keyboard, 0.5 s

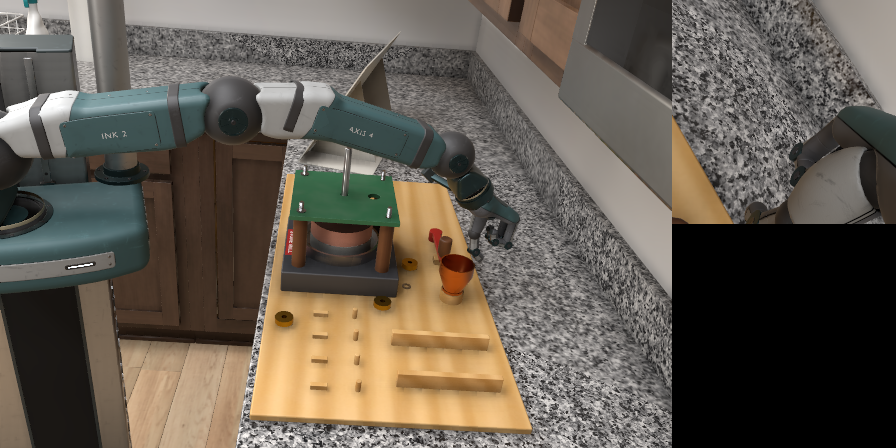R 327 590 973, 4 99 -10, 95 -1 31, 0, tips 24 30 122, 20 42 64, 5 40 64. Base. Camera 1556, 4 49 87, 100 -8 0

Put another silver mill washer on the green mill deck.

> a25 f2 s15 k6 q6 j5 thumb -1 -1 0
